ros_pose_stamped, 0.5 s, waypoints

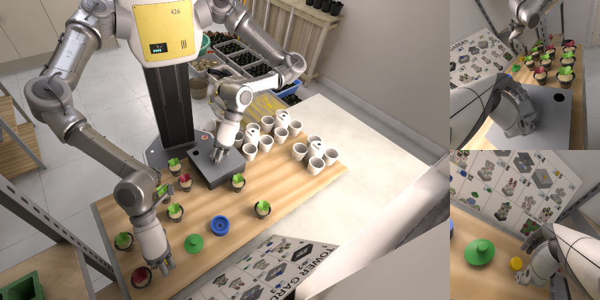R 840 -225 69, 0 -1 -100, 100 4 0, 48, tips 13 19 134, 26 82 136, 7 83 135, -11 43 71. L 560 41 102, -12 -16 -98, -84 55 2, 46, tips 13 -18 134, 26 -80 135, 6 -81 135, -11 -47 60. Camera 1094 -166 795, -59 27 -76, 38 92 3
right_pose: {position: {x: 0.8398, y: -0.2248, z: 0.0689}, orientation: {x: 0.692, y: 0.722, z: -0.001, w: 0.003}}
right_gripper: {position: 0.0479}
right_thumb: {thumb_x: 0.0133, thumb_y: 0.0186, thumb_z: 0.1340}
right_index: {index_x: 0.0255, index_y: 0.0825, index_z: 0.1356}
right_middle: {middle_x: 0.0073, middle_y: 0.0830, middle_z: 0.1353}
right_ring: {ring_x: -0.0109, ring_y: 0.0434, ring_z: 0.0713}
left_pose: {position: {x: 0.5605, y: 0.0414, z: 0.1015}, orientation: {x: 0.475, y: -0.875, z: 0.039, w: 0.091}}
left_gripper: {position: 0.0459}
left_thumb: {thumb_x: 0.0133, thumb_y: -0.0184, thumb_z: 0.1340}
left_index: {index_x: 0.0263, index_y: -0.0800, index_z: 0.1354}
left_middle: {middle_x: 0.0065, middle_y: -0.0809, middle_z: 0.1352}
left_ring: {ring_x: -0.0110, ring_y: -0.0470, ring_z: 0.0603}

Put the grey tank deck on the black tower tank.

right_pose: {position: {x: 0.8397, y: -0.2248, z: 0.0691}, orientation: {x: 0.692, y: 0.722, z: -0.002, w: 0.004}}
right_gripper: {position: 0.0476}
right_thumb: {thumb_x: 0.0133, thumb_y: 0.0182, thumb_z: 0.1340}
right_index: {index_x: 0.0255, index_y: 0.0824, index_z: 0.1357}
right_middle: {middle_x: 0.0074, middle_y: 0.0831, middle_z: 0.1354}
right_ring: {ring_x: -0.0109, ring_y: 0.0434, ring_z: 0.0712}
left_pose: {position: {x: 0.5581, y: 0.0426, z: 0.0949}, orientation: {x: 0.473, y: -0.875, z: 0.055, w: 0.084}}
left_gripper: {position: 0.0313}
left_thumb: {thumb_x: 0.0153, thumb_y: -0.0453, thumb_z: 0.1280}
left_index: {index_x: 0.0239, index_y: -0.0676, index_z: 0.1321}
left_middle: {middle_x: 0.0063, middle_y: -0.0696, middle_z: 0.1320}
left_ring: {ring_x: -0.0110, ring_y: -0.0471, ring_z: 0.0603}
